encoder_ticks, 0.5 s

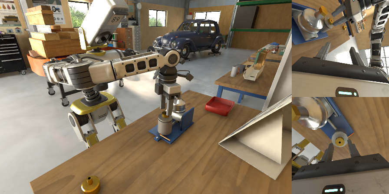R joints 99 5 -86 62 -85 98 -6, 513 1 1009, 0 1 -100, 90 -44 0, 44. L joints 40 69 -28 127 -64 50 18, 390 127 1063, 27 -88 -39, -54 -48 69, 63. Torso joints 372. Base. Camera 806 -445 1317, -60 67 -43, 74 67 0
3171,2109,1075,2757,1086,3168,1978,44,2500,2835,1728,3493,1315,2614,2248,63,372,0,0,2048

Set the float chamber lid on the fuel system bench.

3172,2108,1074,2755,1087,3167,2034,44,2500,2835,1728,3493,1315,2614,2247,63,372,0,0,2048
